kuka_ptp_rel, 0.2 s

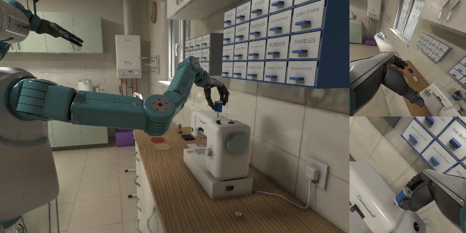R joints 74 51 -38 76 32 -75 37, 642 -500 338, 29 -15 -95, 83 -46 32, 32, tips 15 22 124, 21 70 125, 4 69 125. L joints 131 38 -63 122 -99 90 -35, 381 43 601, 40 -79 -47, -87 -49 8, 96, tips 15 12 123, 21 -106 124, 4 -106 125. Torso joints 371. Camera -305 -847 503, 84 50 -21, 51 -86 0

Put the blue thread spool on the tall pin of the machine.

R: PTP_REL {A1 -1.63, A2 0.23, A3 0.07, A4 0.26, A5 -0.35, A6 1.25, A7 0.76}
R: GRIP(17.7)
